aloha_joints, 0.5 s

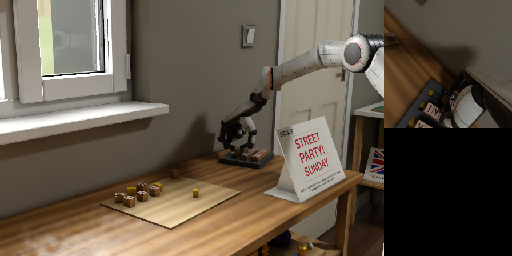R joints 36 45 66 11 55 -62, 711 -370 781, -11 4 -99, 99 -2 -11, 7, tips 24 47 155, 25 86 156, 9 64 89, -14 61 80, -31 59 72. Torso joints 349. Base. Camera 179 1162 1218, 42 -88 -21, -90 -43 1
[0.629, 0.780, 1.152, 0.185, 0.959, -1.087, 0.05, 0.024, 0.047, 0.155, 0.025, 0.086, 0.156, 0.009, 0.064, 0.089, -0.014, 0.061, 0.080, -0.031, 0.059, 0.072, 0.349, 0.000, 0.000, 0.000]

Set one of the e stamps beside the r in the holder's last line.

[0.651, 0.732, 1.260, 0.343, 0.846, -1.183, 0.00, 0.026, 0.058, 0.149, 0.027, 0.075, 0.151, 0.009, 0.064, 0.089, -0.015, 0.061, 0.080, -0.030, 0.059, 0.073, 0.349, 0.000, 0.000, 0.000]
